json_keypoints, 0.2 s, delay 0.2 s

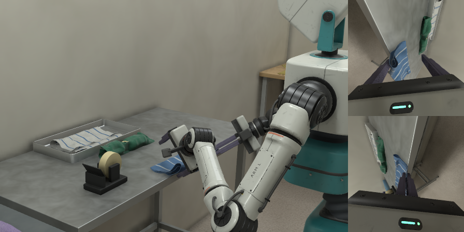R 471 -107 837, 69 50 -53, -61 1 -79, 4. L 504 89 874, 68 -50 -53, 61 0 79, 110. Base. Camera -306 1331 1446, 52 -80 -28, -83 -55 3
{"right": {"points": [388.9, -167.2, 900.5, 478.7, -107.2, 846.9, 464.2, -107.0, 828.0]}, "left": {"points": [422.8, 149.6, 937.9, 544.3, 88.7, 925.3, 464.5, 89.3, 822.8]}, "base": [0.0, 0.0, 0.000]}

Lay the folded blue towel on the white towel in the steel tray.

{"right": {"points": [389.1, -167.2, 899.6, 478.0, -107.2, 844.7, 464.8, -107.1, 827.6]}, "left": {"points": [417.3, 149.5, 931.7, 533.2, 88.7, 912.0, 464.4, 89.2, 823.6]}}
